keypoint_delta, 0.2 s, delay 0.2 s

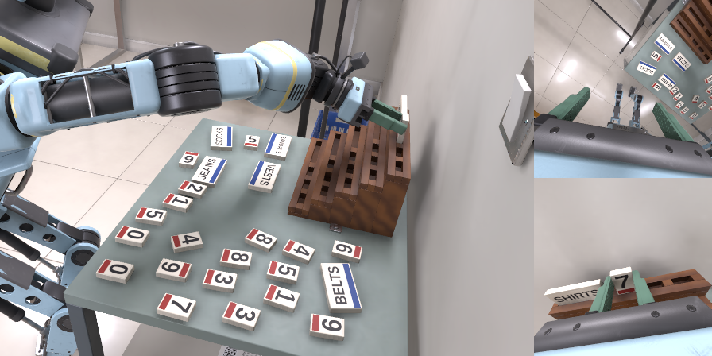R 298 417 812, 92 30 -23, -24 -1 -97, 33. L -115 210 1113, 0 100 0, 21 0 -98, 110. Base. Camera 594, 5 58 82, 100 -8 0

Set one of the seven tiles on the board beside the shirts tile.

R500515500492499468508500532 L500500500 B500500500
